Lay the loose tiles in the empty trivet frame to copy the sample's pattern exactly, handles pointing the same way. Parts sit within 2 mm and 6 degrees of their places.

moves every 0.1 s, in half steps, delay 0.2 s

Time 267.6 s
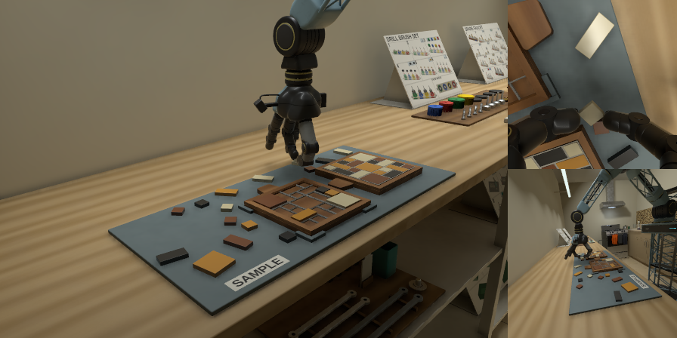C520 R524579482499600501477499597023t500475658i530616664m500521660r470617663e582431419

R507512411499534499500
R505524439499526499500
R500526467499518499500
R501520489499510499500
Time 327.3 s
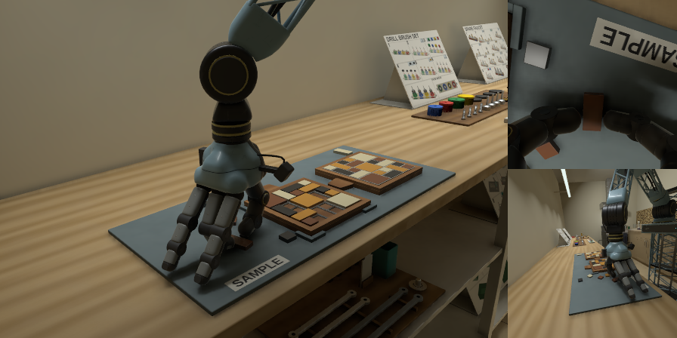C520 R490589409499600500443500418021t500477658i530622660m500521660r470624657e571437408

Rt500503500m500495500
Rt500499499i500502498m500498499r500498501
Ri500501499r500496504
Ri500500499r500494505
R500492500t500502499i500500499m500498499r500494505
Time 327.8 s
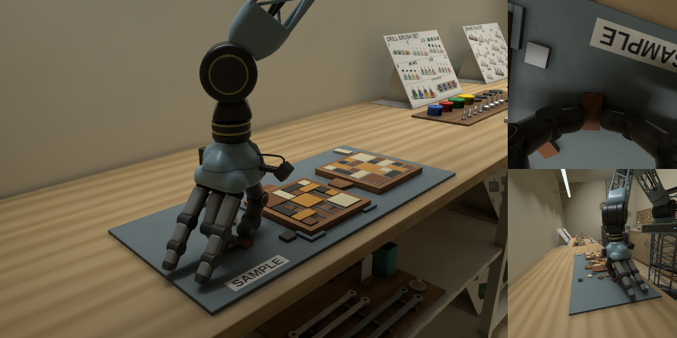C520 R490589409499600500443500418014t500479658i530620661m500517660r470623659e571437408

R500480500i500501499r500498502
R507464505500502500500
R516450515500506500500
R533448535500508500500r500503497
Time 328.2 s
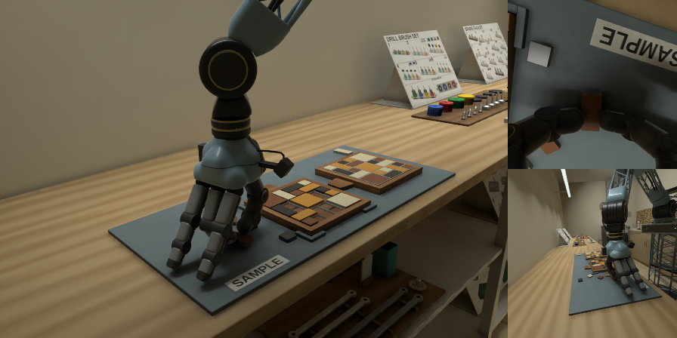C520 R490585409499600500443500418014t500479658i530616664m500517660r470616664e573434408

R555460556500510500500i500503497m500497499
R574480571499512499500
R579494577499512499500
R579498577499512499500
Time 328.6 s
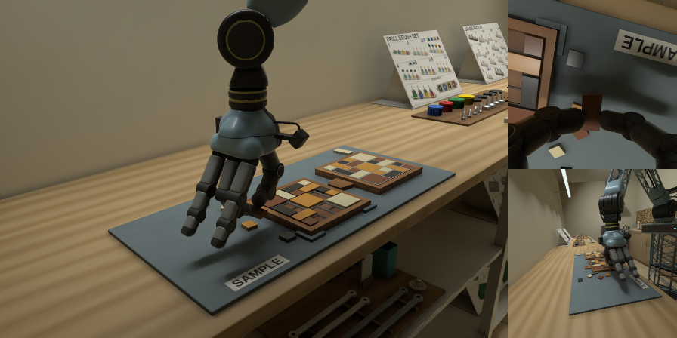C520 R500577419499600500437499422014t500479658i530615665m500517660r470615666e582426411

R576500577500512500500
R576500577500512500500
R578502575499512499500
R571506571500512497500
